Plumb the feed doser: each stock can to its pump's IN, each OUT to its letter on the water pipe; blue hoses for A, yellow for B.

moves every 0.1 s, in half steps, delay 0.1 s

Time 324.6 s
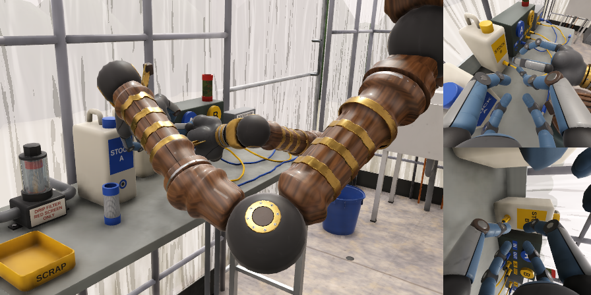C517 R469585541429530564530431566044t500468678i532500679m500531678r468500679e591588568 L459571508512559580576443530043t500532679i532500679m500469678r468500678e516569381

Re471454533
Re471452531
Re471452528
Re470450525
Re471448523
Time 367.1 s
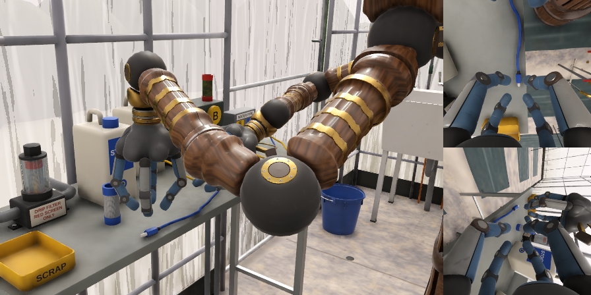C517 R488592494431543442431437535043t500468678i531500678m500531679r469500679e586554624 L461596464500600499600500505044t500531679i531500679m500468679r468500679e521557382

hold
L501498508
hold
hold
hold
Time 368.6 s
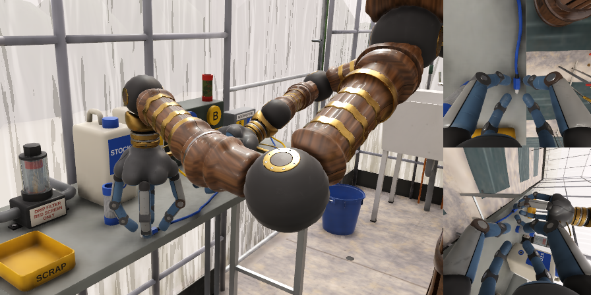C517 R488592491431544442431437534043t500468678i531500678m500531679r469500679e586554623 L461609461500600500600500509044t500531679i531500679m500468679r468500679e521551377

Le497492498
hold
hold
hold
Lt500494500i496500500m500504500r505500500
Rt500504498i494500497m500493497r507500497
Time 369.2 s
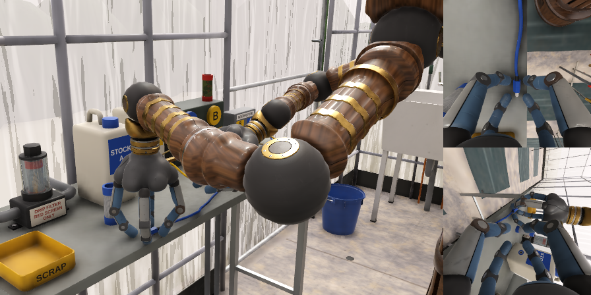C517 R488592491431544442431437534043t500468678i531500678m500531679r469500679e586554623 L461611460500600500600500509043t500531679i531500679m500468679r468500679e521548376

Rt500500501i499500500m500498500r501500500 Lt500494500i495500500m500505500r505500500
Rt500502500i497500499m500496499r503500499 Lt500494500i495500500m500505500r505500500
Rt500508496i487500494m500487494r512500494 Lt500494500i495500500m500505500r505500500
Rt500499500i502500501m500501500r498500501 Lt500494500i495500500m500505500r505500500
Rt500504498i495500498m500494497r506500498 Lt500499500i499500500m500505500r505500500
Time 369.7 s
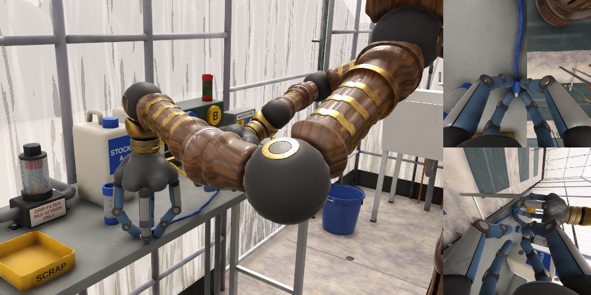C517 R488592491431544442431437534027t500475676i522500675m500521675r478500675e586554623 L461611460500600500600500509026t500521680i525500679m500476679r476500679e521548376

Rt500496503i507500504m500507504r493500504 Lm500505500r506500500
Rt500501500i498500500m500499500r501500500 Lt500501499i500501499m500505500r506500500
Rt500507497i489500495m500490495r511500495 Lm500506499r506500499
Rt500499501i503500502m500504502r497500502 Lm500500499r506500499
Lt500495498i494500498m500506497r505500497
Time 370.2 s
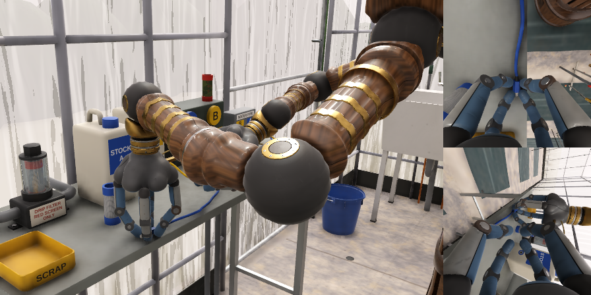C517 R488592491431544442431437534022t500477676i519500674m500519674r480500674e586554623 L461611460500600500600500509021t500522679i525500679m501481679r483500679e521548376

Lt500488494i483500492m499516491r515499491
Lt500482490i474500485m499526484r525500483
Lt500483490i475502485m499526483r526499482
Li480504488
Lt500488493i483506490m497518489r518497488
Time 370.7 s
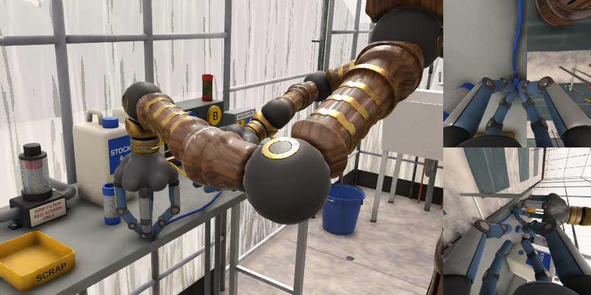C517 R488592491431544442431437534037t500472679i528500679m500528679r472500679e586554623 L461611460500600500600500509006t500514676i517496676m502489675r490502675e521548376

Li482507489m497519488
Lt500487492i480507487m496520487r520497486
Li480508487r520496486
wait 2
L504492501i480509487
L504474501502500504500
L503462500507500508500t500491495i487511492m495513492r514495492
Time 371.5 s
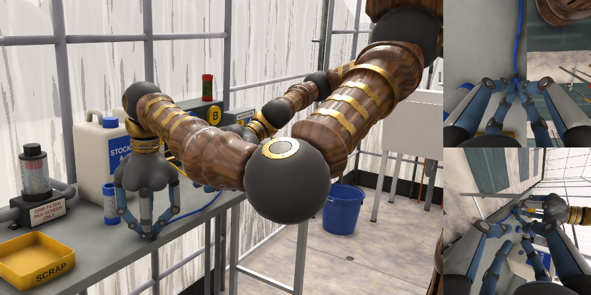C517 R488592491431544442431437534037t500472679i528500679m500528679r472500679e586555623 L461610460500600500600500509006t500514676i517496676m502489675r490502675e521548376

L504466495513500515500i488511492m495512492r512494492
L506478492518502522500i488512492
L505486491523502526500m494512493r512494492e578532465
R501498498 L504490495520500523500e567514466
R497500495 L501492498513500515500t500489494i484511490m493515491r514494491e536474467
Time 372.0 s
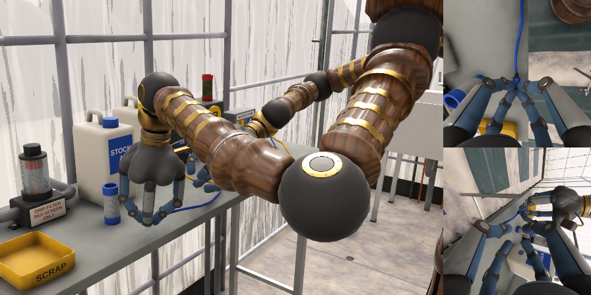C517 R488592491431544442431437534037t500472679i528500679m500528679r472500679e586554623 L461604460485598513599514509007t500515676i517498676m502489676r490501676e534551368

R492502491 L502496501508500509500t500491494i487512491m493512492r512494492e512438466
R490504490 L503498500507500508500t500489493i484512489m493515490r514494490e502414466
R491502488 L503496500508502509500t500487492i481512487m493517488r517494488e497394468
R493500489 L503494500508502509500t500485491i479512485m492519486r519494486e491372473
R491500488 L507494495508500506500m492519487r519493487e489362481
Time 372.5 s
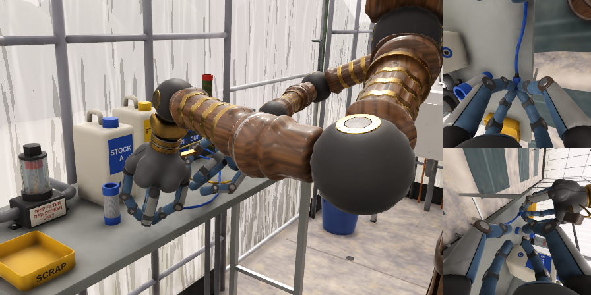C517 R486593488432544442430437534037t500472679i528500679m500528679r472500679e584555621 L460603460474594522596524510006t500515676i518498676m503489675r490501675e539534359

R482506481 L506494492513500513500e499358489
R472510471 L503494492518500519500t500486491e508358493
R467510464500498500500 L505492491521500522500e513374500
R465508460 L505490491520502523500e509398507
R467512461 L507492495520502520500i478513485m491519487e505426509
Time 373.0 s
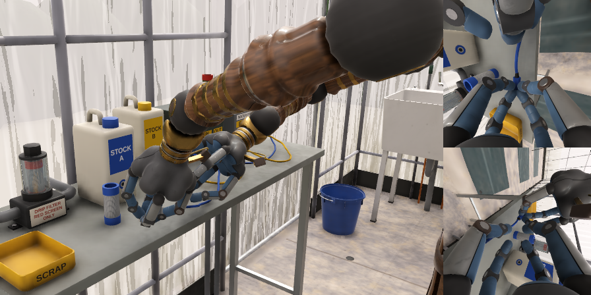C517 R479595482432544441430437534037t500472679i528500679m500528679r472500679e578555613 L460602459461586533592536514006t500515676i517498676m503489675r491501675e539497356

R469518465 L507494498516502515500e501452508
R475524473 L506498499510502510500i478514485m490519487r518492488e499476504
R485526480 L504498501t500489494i483514489m490514491r513492492
R493518489 Lt500491495i487512491m490511492r510492494
R501506496 Lm489512492r511492493
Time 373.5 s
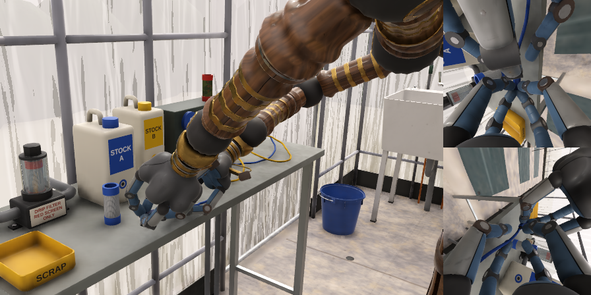C517 R471601473432544441430437533037t500472679i528500679m500528679r472500679e573557603 L460601458451576542587546518006t500515676i517498676m503489675r490501675e541486357

hold
L503498500i486512491
R502498501
Li486502491m498513491r513499491
hold
R502498501
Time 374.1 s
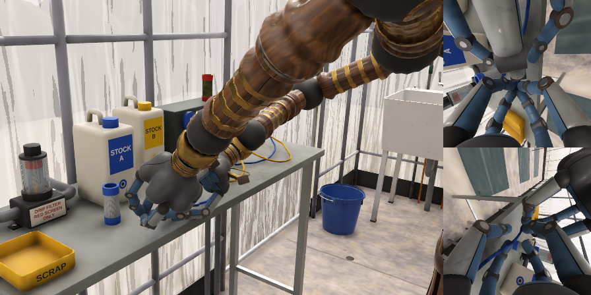C517 R471602472432544441430437534037t500472679i528500679m500528679r472500679e573558602 L460601458451576542587546518007t500515676i518498676m503488676r490501675e541486357

hold
hold
hold
R500498497t500501500i498500500m500499500r501500500
R496498492t500504500i495500500m500495500r505500500 Li486505492m496513492r512498492
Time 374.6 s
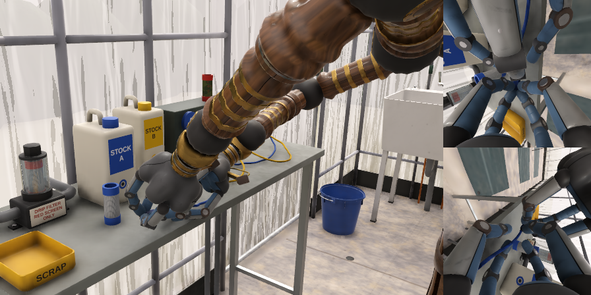C517 R470602473432544441430437534037t500472679i528500679m500528679r472500679e573558602 L460601458451576542587546518007t500515676i517497676m503488675r491501675e541486357

R493496489i494500500
R493496489t500504500i494500500m500495500r506500500
R493498489502500501500t500504501i494500500m500495500r506500500
R495498491t500504501i494500500m500495500r506500500
R499498494t500505500i494500500m500494500r506500500
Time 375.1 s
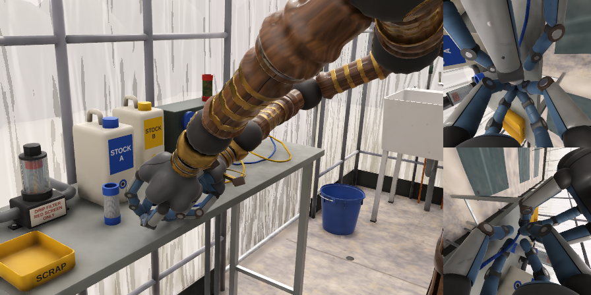C517 R468602470432544441430436533024t500478679i520500679m500522679r479500679e571557599 L460601458451576542587546518007t500515676i517497676m503488675r491501675e541486357

Rt500506499i494500499m500494499r506500499
R503498500t500506499i493500499m500494499r507500499
Rt500505500i494500499m500494500r507500499
Rt500504500i495500500r506500499
Rt500505500i495500500m500495500r507500499 Lt500490494i484506490m495516490r515497490
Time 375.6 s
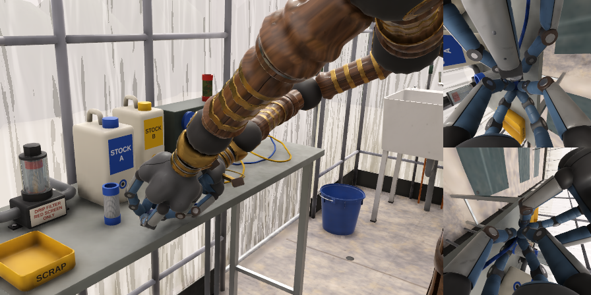C517 R468602469432544442430436533008t500486679i512500679m500514679r486500680e571557598 L460600458451577542587546518007t500514676i517497676m503488675r490501675e541485357

Rt500505500i494500500m500494500r502500499 Lt500488493i481506488m495519488r518497488
Rt500506499i492500500m500493499 Lt500486491i479506486m495521486r520497486
Rt500507499i491500499m500491500 Li479507486
Rt500508499i497500498m501497498 Lt500486492i479503486m497521486r520499486
Rt500510499
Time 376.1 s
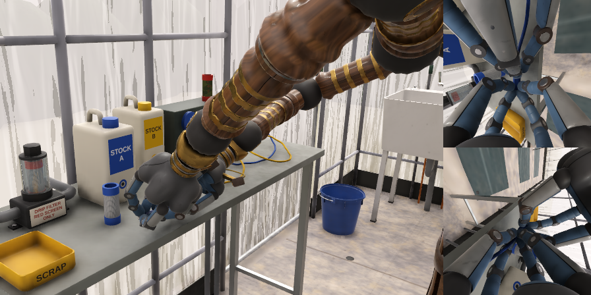C517 R468601469432544442430436533003t500488682i510500683m499510682r483499682e571557599 L460601458451577542587546518006t500515676i517497676m503489675r491501675e541486357

Rt500514494i483500493m502484493r516501492
Rt500511493i481498493m502479493r518499492
Rt500512491i479497491m502478491r519498491
Rt500516490i479500489m502479490r520501489
Rt500517490i478501488m502479489r522502488
